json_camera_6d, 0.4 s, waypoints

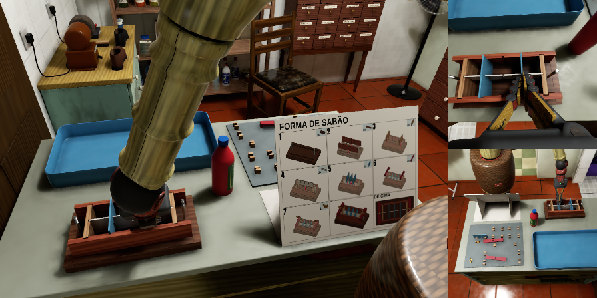R -171 154 762, -14 34 93, 98 -12 19, 2. Base. Camera 678, 1 -79 -61
{"arm": {"position": [-0.171, 0.154, 0.762], "rotation": [-0.174, -0.933, 0.316, 0.975, -0.119, 0.185], "gripper": 0.002}, "base": [0.000, 0.000, 0.000]}

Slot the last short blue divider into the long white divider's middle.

{"arm": {"position": [-0.171, 0.154, 0.762], "rotation": [-0.175, -0.932, 0.317, 0.975, -0.120, 0.185], "gripper": 0.015}, "base": [0.000, 0.000, 0.000]}
